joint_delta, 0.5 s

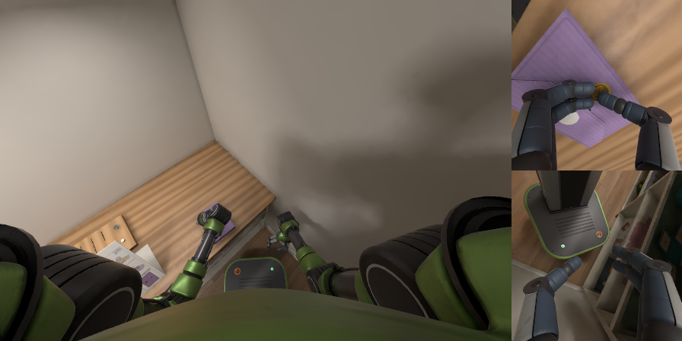R joints -13 -7 64 -6 -84 -73, 242 -119 723, -32 47 -82, 27 88 40, 44, tips 0 -31 145, 12 30 147, -12 30 146. L joints -19 -15 97 -44 -90 -77, 350 224 850, 2 9 -100, 16 98 9, 3, tips 0 10 126, 12 -11 130, -12 -10 130. Torso joints 786. Base. Camera 101 -4 1778, 53 -3 -85, -6 -100 0

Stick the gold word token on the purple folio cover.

R499500500500499501499t500500500i500500499m500500500 L576491524597553428522t500516507i500494501m500492501 B500500500
